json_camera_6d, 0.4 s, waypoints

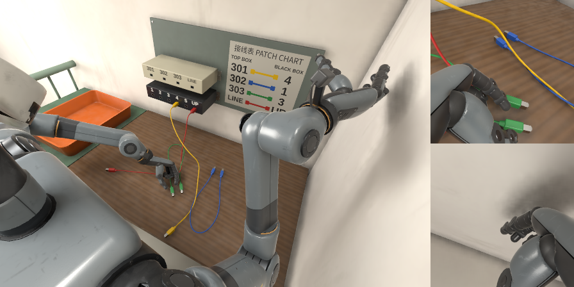R 267 -149 405, 24 -82 52, 97 26 -4, 96, tips 17 -13 122, 29 106 123, 6 107 125, -18 107 121. L -185 164 838, 24 96 13, -68 26 -68, 14, tips 17 -25 123, 25 -68 125, 6 -44 75, -13 -40 66. Base. Camera 733, 5 -73 -68
{"right": {"position": [0.267, -0.149, 0.405], "rotation": [0.103, -0.513, -0.852, 0.966, 0.257, -0.038], "gripper": 0.096, "thumb": [0.017, -0.013, 0.122], "index": [0.029, 0.106, 0.123], "middle": [0.006, 0.107, 0.125], "ring": [-0.018, 0.107, 0.121]}, "left": {"position": [-0.185, 0.164, 0.838], "rotation": [0.690, -0.075, -0.720, -0.682, 0.264, -0.682], "gripper": 0.014, "thumb": [0.017, -0.025, 0.123], "index": [0.025, -0.068, 0.125], "middle": [0.006, -0.044, 0.075], "ring": [-0.013, -0.040, 0.066]}, "base": [0.000, 0.000, 0.000]}

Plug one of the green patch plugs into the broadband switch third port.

{"right": {"position": [0.266, -0.149, 0.404], "rotation": [0.103, -0.512, -0.853, 0.966, 0.257, -0.038], "gripper": 0.096, "thumb": [0.017, -0.013, 0.122], "index": [0.029, 0.106, 0.124], "middle": [0.006, 0.107, 0.125], "ring": [-0.018, 0.107, 0.121]}, "left": {"position": [-0.184, 0.180, 0.847], "rotation": [0.677, -0.063, -0.734, -0.701, 0.251, -0.668], "gripper": 0.015, "thumb": [0.016, -0.025, 0.124], "index": [0.026, -0.067, 0.125], "middle": [0.006, -0.044, 0.075], "ring": [-0.013, -0.040, 0.067]}, "base": [0.000, 0.000, -0.001]}
